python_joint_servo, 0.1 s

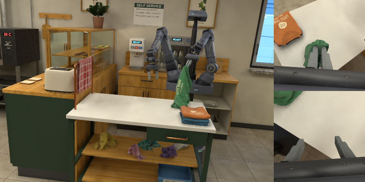R joints 8 4 -20 114 -3 46 -67, 372 -360 993, 21 16 -97, 63 -78 1, 70. L joints -110 34 -79 116 40 28 -31, 392 -74 1129, 56 -42 -71, -59 -80 0, 6. Torso joints 525. Base. Camera 2508 -268 1452, -96 -10 -27, -12 99 6
right.servo_j([0.137, 0.068, -0.351, 1.995, -0.057, 0.810, -1.164])
right.gripper.move(0.070)
left.servo_j([-1.920, 0.601, -1.381, 2.018, 0.704, 0.480, -0.539])
left.gripper.move(0.006)
torso.move(0.525)
base.move(0.000, 0.000, 0.000)

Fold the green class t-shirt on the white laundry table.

left.servo_j([-1.916, 0.598, -1.375, 2.022, 0.708, 0.471, -0.543])
left.gripper.move(0.007)
